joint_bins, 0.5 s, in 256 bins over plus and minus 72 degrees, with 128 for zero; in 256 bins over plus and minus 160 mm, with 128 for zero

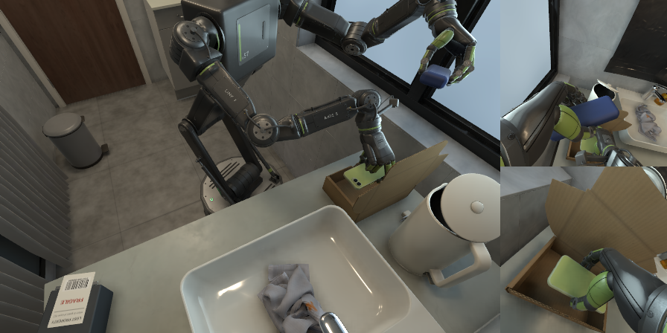R joints 57 5 -56 73 12 -94 72, 608 -42 108, 1 0 -100, 90 -43 1, 67, tips 14 3 124, 24 84 126, 7 85 125, -10 43 56, -22 42 51. L joints 68 20 -25 81 60 -79 52, 628 70 392, 0 -75 -66, -100 -1 1, 50, tips 15 -12 125, 22 -77 126, 4 -77 125, -12 -78 122, -28 -77 109. Torso joints 447. Base. Camera 641 -669 742, -42 49 -77, 78 63 -2

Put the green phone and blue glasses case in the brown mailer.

122 124 126 111 122 147 130 138 128 128 128 128 128 128 128 128 128 128 128 128 128 128 128 128 128 128 128 128 128 128 93 128 128 128 128 128 128 128 128 128 128 128 128 128 128 128 128 128 128 128
